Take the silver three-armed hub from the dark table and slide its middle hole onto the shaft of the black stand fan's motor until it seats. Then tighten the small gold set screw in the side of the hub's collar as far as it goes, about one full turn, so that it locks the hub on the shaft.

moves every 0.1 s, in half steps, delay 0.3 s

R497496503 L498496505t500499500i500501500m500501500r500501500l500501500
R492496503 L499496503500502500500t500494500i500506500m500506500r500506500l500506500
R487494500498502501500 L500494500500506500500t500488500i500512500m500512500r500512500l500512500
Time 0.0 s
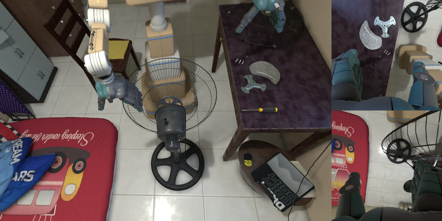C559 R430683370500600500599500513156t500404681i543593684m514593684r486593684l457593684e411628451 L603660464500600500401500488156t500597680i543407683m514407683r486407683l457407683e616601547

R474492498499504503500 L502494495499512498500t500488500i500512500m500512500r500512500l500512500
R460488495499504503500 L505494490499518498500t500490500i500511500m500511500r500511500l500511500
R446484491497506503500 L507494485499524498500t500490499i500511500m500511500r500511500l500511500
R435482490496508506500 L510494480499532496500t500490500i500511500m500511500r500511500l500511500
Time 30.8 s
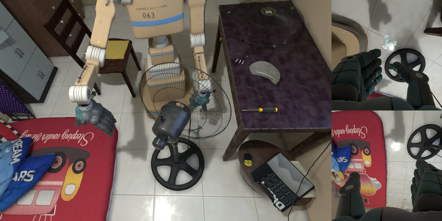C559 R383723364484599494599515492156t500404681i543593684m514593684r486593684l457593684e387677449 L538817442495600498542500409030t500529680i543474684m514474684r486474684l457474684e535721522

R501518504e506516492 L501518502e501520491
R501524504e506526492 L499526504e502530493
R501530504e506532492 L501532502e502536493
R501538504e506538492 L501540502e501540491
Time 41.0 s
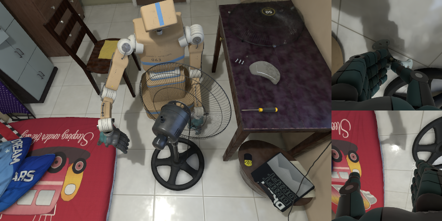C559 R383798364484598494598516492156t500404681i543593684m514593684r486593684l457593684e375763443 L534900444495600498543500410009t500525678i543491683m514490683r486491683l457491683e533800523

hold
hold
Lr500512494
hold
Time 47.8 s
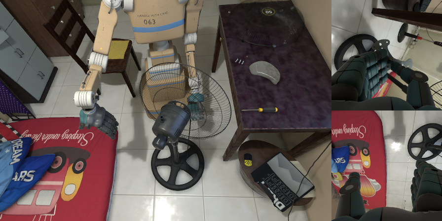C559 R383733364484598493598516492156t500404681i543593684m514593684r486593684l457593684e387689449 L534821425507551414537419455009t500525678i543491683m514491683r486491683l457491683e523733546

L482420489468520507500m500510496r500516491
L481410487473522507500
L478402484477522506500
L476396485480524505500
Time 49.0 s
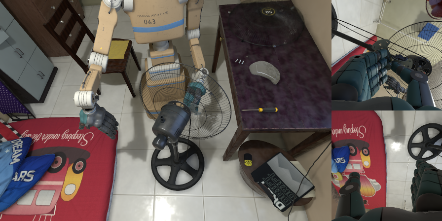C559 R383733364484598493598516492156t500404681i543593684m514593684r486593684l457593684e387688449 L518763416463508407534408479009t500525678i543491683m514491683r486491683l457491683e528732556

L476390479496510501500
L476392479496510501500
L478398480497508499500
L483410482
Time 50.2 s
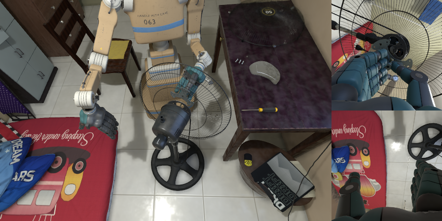C559 R383733364484598493598516492156t500404681i543593684m514593684r486593684l457593684e386689449 L507715406450507414529407475009t500525678i543491683m514491683r486491683l457491683e529734543

hold
hold
L501496504
hold
L501496504
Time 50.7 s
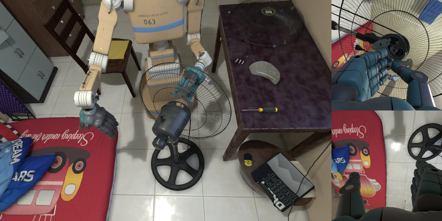C559 R383733364484598493598516492156t500404681i543593684m514593684r486593684l457593684e386689449 L507715406450507414529407476009t500525678i543491683m514491683r486491683l457491683e529734543

hold
Lt500479493r500518490
hold
L502494499
L504492494
L506490485
L504488475498500501500
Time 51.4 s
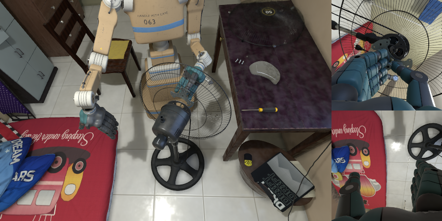C559 R383733364484598493598516492156t500404681i543593684m514593684r486593684l457593684e386689449 L507715406450507414529407476009t500526679i543491683m514491683r486491683l457491683e529734543

L502486470
L501486466498498501500
L498488469
L494492477
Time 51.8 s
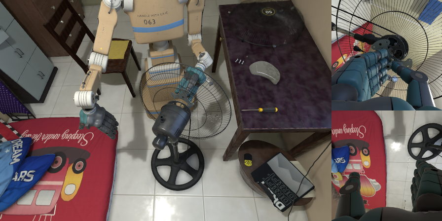C559 R383733364484598493598516492156t500404681i543593684m514593684r486593684l457593684e386689449 L508713402450506414529407477009t500526679i543491683m514491683r486491683l457491683e532734538

L495494487
L496496493
L497498497
L500496500
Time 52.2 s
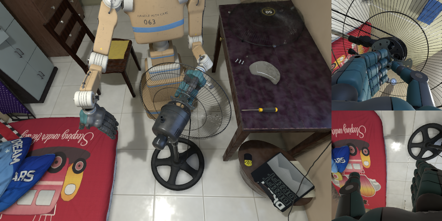C559 R383733364484598493598516492156t500404681i543593684m514593684r486593684l457593684e386689449 L507712395451505413529407477009t500526679i543491683m514491683r486491683l457491683e532733532

hold
hold
hold
L501496502
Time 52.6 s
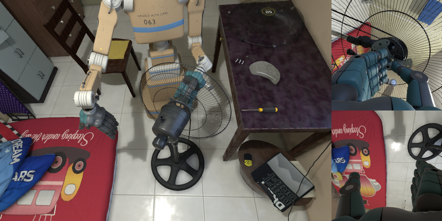C559 R383733364484598493598516492156t500404681i543593684m514593684r486593684l457593684e386689449 L506712394451506413529407477009t500526679i543491683m514491683r486491683l457491683e531733532

L500496500
L497496497
L496496495
L496496493
L497496492
L496496493
L496498495
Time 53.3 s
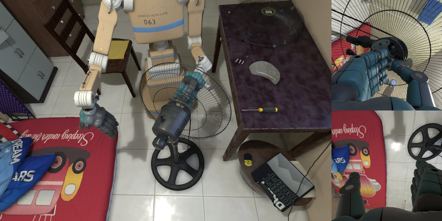C559 R383733364484598493598516492156t500404681i543593684m514593684r486593684l457593684e386689449 L506712393451506413529407477009t500526679i543491683m514491683r486491683l457491683e530733530

L496496495m500509496r500519489
L496496493
L495496491
L496496493
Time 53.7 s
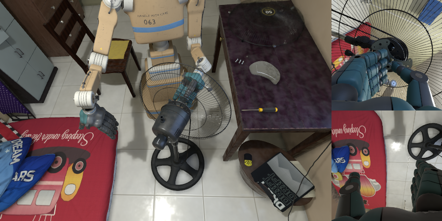C559 R383733364484598493598516492156t500404681i543593684m514593684r486593684l457593684e386689449 L505712391451505413530407477009t500526679i543491683m514491683r486491683l457491683e530733529

L496496493
L496496493
L496496493
L496496493
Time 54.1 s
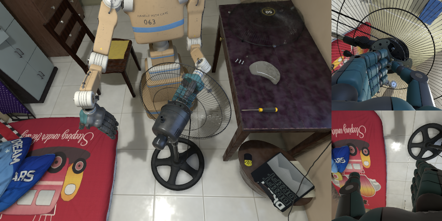C559 R383733364484598493598516492156t500404681i543593684m514593684r486593684l457593684e386689449 L504712389451506413529407477009t500526679i543491683m514491683r486491683l457491683e529733527

L501498504t500478492m500508497
hold
hold
hold
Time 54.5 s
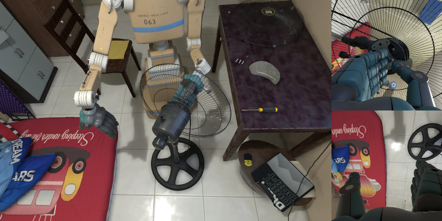C559 R383733364484598493598516492156t500404681i543593684m514593684r486593684l457593684e386689449 L503712388451505413530407478009t500526679i543491683m514491683r486491683l457491683e529732526

hold
L501496502
hold
hold
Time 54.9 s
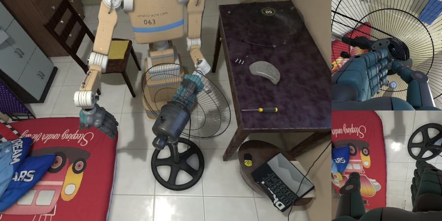C559 R383733364484598493598516492156t500404681i543593684m514593684r486593684l457593684e386689449 L503712388451505413530407477009t500526679i543491683m514491683r486491683l457491683e529732526

hold
hold
hold
hold
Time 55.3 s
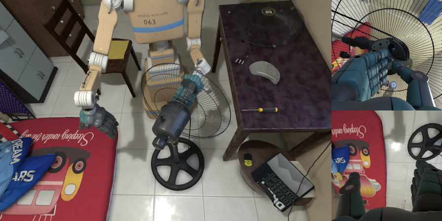C559 R383733364484598493598516492156t500404681i543593684m514593684r486593684l457593684e386689449 L503712388451505413530407477009t500526679i543491683m514491683r486491683l457491683e529732526

hold
hold
hold
hold
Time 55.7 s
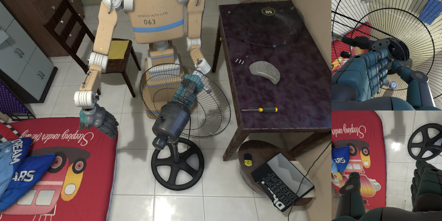C559 R383733364484598493598516492156t500404681i543593684m514593684r486593684l457593684e386689449 L503712388451505413530407478009t500526679i543491683m514491683r486491683l457491683e529732526

hold
hold
hold
hold
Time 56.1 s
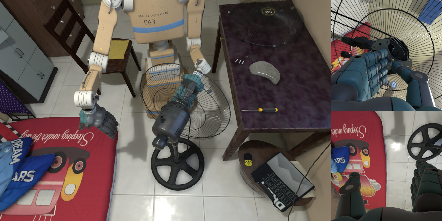C559 R383733364484598493598516493156t500404681i543593684m514593684r486593684l457593684e386689449 L503712388451505413530407478009t500526679i543491683m514491683r486491683l457491683e529732526

hold
L498496501
Lm500507498r500519489
L497496499
L497496497
L496496495
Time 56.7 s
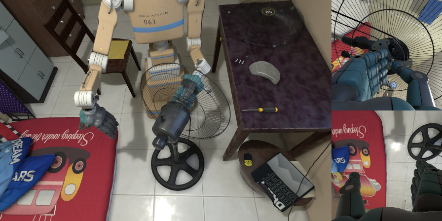C559 R383733364484598493598516492156t500404681i543593684m514593684r486593684l457593684e386689449 L503712388451505413530407478009t500526679i543491683m514491683r486491683l457491683e529732526

L496496493
L501496502
hold
hold
hold
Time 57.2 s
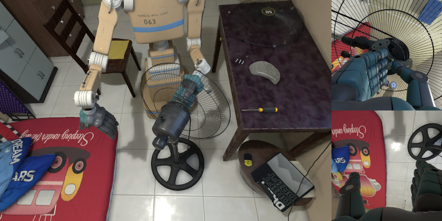C559 R383733364484598493598516492156t500404681i543593684m514593684r486593684l457593684e386688449 L503712388451505413530407478009t500526679i543491683m514491683r486491683l457491683e529732526

L501496504
hold
R501496504
hold
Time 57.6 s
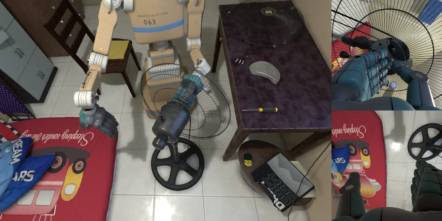C559 R383733364484598493598516492156t500404681i543593684m514593684r486593684l457593684e386689449 L503712388451505413530407477009t500526679i543491683m514491683r486491683l457491683e529732526

hold
Lr500520488
hold
hold
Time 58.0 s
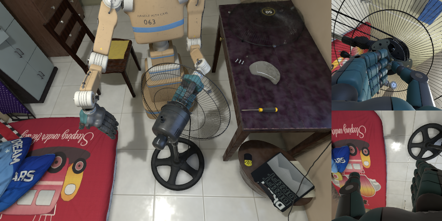C559 R383733364484598493598516493156t500404681i543593684m514593684r486593684l457593684e386689449 L503712388451505413530407477009t500526679i543491683m514491683r486491683l457491683e529732526

hold
hold
hold
hold
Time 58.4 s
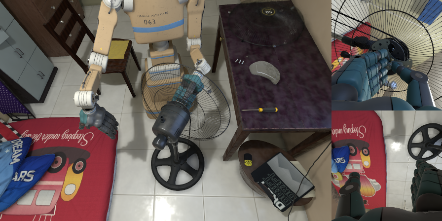C559 R383733364484598493598516493156t500404681i543593684m514593684r486593684l457593684e386689449 L503712388451505413530407477009t500526679i543491683m514491683r486491683l457491683e529732526

hold
hold
hold
hold
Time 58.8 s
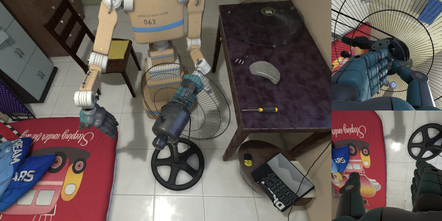C559 R383733364484598493598516492156t500404681i543593684m514593684r486593684l457593684e386689449 L503712388451505413530407478009t500526679i543491683m514491683r486491683l457491683e529732526

Lt500483495i500508497m500505499r500515493l500508497
Lt500494498i500503499m500502499r500505497l500503499
Lt500501500i500499500m500499500r500499500l500499500
Lt500501500i500499500m500499500r500499500l500499500
Lt500502500i500498500m500498500r500498500l500498500
Li500498499m500498499r500498499l500498499
Lt500506500i500493499m500493499r500493499l500493499
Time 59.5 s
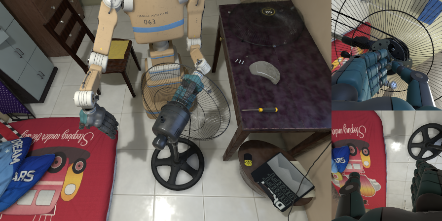C559 R383733364484598493598516492156t500404681i543593684m514593684r486593684l457593684e386689449 L503712388451505413530407478012t500528679i543490683m514490683r486490683l457490683e529732526

Lt500511501i500485500m500488499r500485500l500485500
Lt500513501i500486501m500481500r500486501l500486501
Lt500514501i500490501m500489501r500490501l500490501
Lt500512501
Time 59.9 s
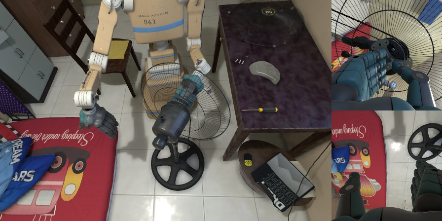C559 R383733364484598493598516492156t500404681i543593684m514593684r486593684l457593684e386689449 L503712388451505413530407477019t500530679i543485682m514485682r486485682l457485682e529732526

Lt500511501m500498500
Li500499500m500499500r500499500l500499500
hold
Lt500505502
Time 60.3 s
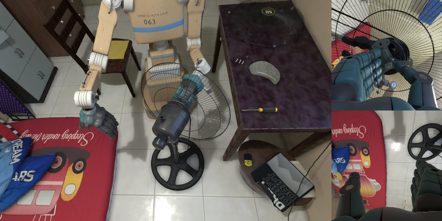C559 R383733364484598493598516492156t500404681i543593684m514593684r486593684l457593684e386689449 L503712388451505413530407478041t500539679i543473683m514473683r486473683l457473683e529733526

hold
Lt500503502
L502496499499502498500t500514501i500490500m500490500r500490500l500490500
L505498502496500493500t500522500i500485500m500485500r500485500l500485500
L510500503492500488500t500529499i500481500m500481500r500481500l500481500
L510504505490500484500t500527498i500484500m500484500r500484500l500484500
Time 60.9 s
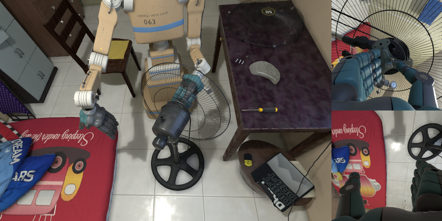C559 R383733364484598493598516492156t500404681i543593684m514593684r486593684l457593684e386689449 L503712389451505413530407478045t500542681i543471683m514471683r486471683l457471683e529733526

L512504504492500484500t500514498
L511504502493500486500t500498500
L509504501491500486500t500490500
L508506499491498486500t500488501
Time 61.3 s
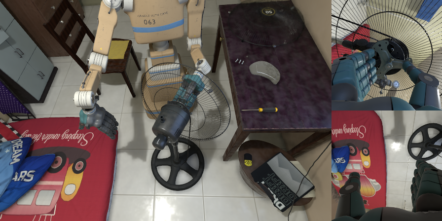C559 R383733364484598493598516492156t500404681i543593684m514593684r486593684l457593684e386689449 L505713389451504413521404483091t500568680i543451684m514451684r486451684l457451684e530733527

L508504499491498486500t500490500
L508502499491500486500t500492500
L508504499491500486500
L508504499491498486500
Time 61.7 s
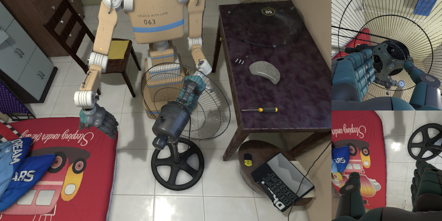C559 R383733364484598493598516492156t500404681i543593684m514593684r486593684l457593684e386689449 L507715388453504412510401490087t500562680i543448684m514448684r486448684l457448684e531733528

L508504499491498486500
L506502498491500486500
L506502498491500486500
L508504497491500486500
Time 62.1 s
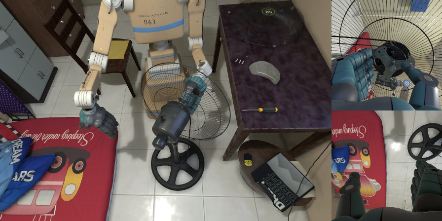C559 R383733364484598493598516492156t500404681i543593684m514593684r486593684l457593684e386689449 L508716388454503412500400497082t500556680i543448684m514448684r486448684l457448684e532733528

L508504497491498486500
L508504497490498484500
L506502500494500487500
L504500501496500493500
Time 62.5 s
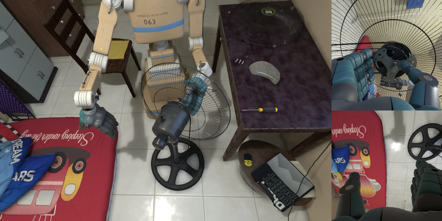C559 R383733364484598493598516492156t500404681i543593684m514593684r486593684l457593684e386689449 L509717387454502411489401504081t500556680i543448684m514448684r486448684l457448684e533733528

hold
hold
L499498498491502505500t500499500i500501500m500501500r500501500l500501500
L498502494482506508500t500497500
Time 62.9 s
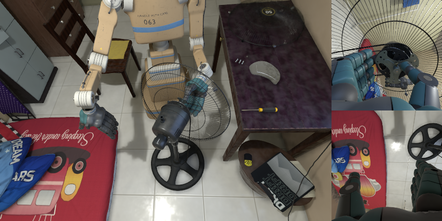C559 R383733364484598493598516492156t500404681i543593684m514593684r486593684l457593684e386689449 L510718386455501411481402508081t500556680i543448684m514448684r486448684l457448684e534733528

L499506490477506508500t500492500i500503500m500503500r500503500l500503500
L501502489479504507500t500498500i500501500m500501500r500501500l500501500
L499498490487502505500
L497498491t500501500i500503500m500503500r500503500l500503500
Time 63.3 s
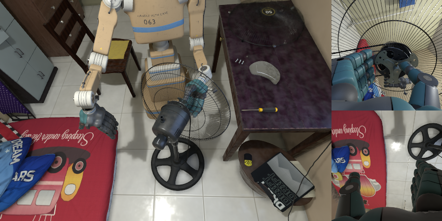C559 R383733364484598493598516492156t500404681i543593684m514593684r486593684l457593684e386689449 L509719385452492413485403517080t500554680i543449684m514449684r486449684l457449684e535732526

L496496493502500499500t500500501i500505500m500505500r500505500l500505500
Lt500499500i500505500m500505500r500505500l500505500
L501494502504498499500t500499500i500500499m500500499r500500499l500500499
Lt500491499i500502500m500502500r500502500l500502500
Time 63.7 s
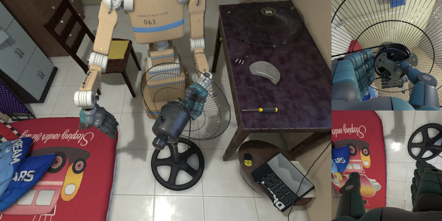C559 R383733364484598493598516492156t500404681i543593684m514593684r486593684l457593684e386689449 L509719382451484414488404525076t500553680i543451684m514451684r486451684l457451684e535732523

L500496500500500500500t500480497i500507499m500507499r500507499l500507499
L502500499496500501500t500469493i500512498m500512498r500512498l500512498
L503502501494502502500
L501504504492502503500t500470493i500514498m500514498r500514498l500514498
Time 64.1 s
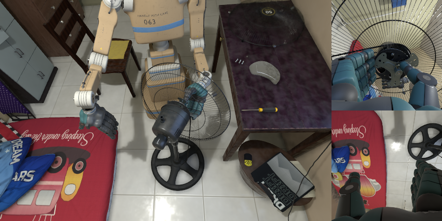C559 R383733364484598493598516492156t500404681i543593684m514593684r486593684l457593684e386689449 L509719383452485414487404524071t500551680i543454683m514454683r486454683l457454683e535732523

L501504504492502503500
L501506502492502503500
L498504501492502501500t500475495i500510499m500510499r500510499l500510499
L496502493492502501500t500483497i500508500m500508500r500508500l500508500
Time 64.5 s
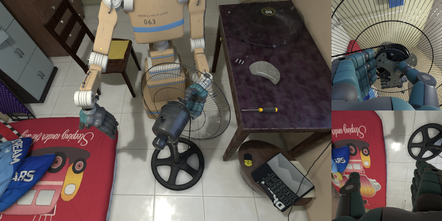C559 R383733364484598493598516492156t500404681i543593684m514593684r486593684l457593684e386689449 L509719383451479415490405529064t500547679i543457683m514457683r486457683l457457683e536732523

R500498500 Lt500489498i500503500m500503500r500503500l500503500
Lt500496501i500500501m500500501r500500501l500500501
Lt500502502i500497501m500497501r500497501l500497501
R499496504 L494492496t500510504i500494502m500493502r500494502l500494502
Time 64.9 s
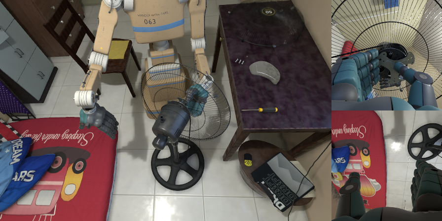C559 R383733364484598493598516492156t500404681i543593684m514593684r486593684l457593684e387688449 L510720384451473417493406535041t500534677i543467682m514467682r486467682l457467682e536732522

Lt500515503i500489502m500487502r500489502l500489502
Lt500518503m500485502
L493490498t500518502m500490501
L497490510497502499500t500516502m500497500
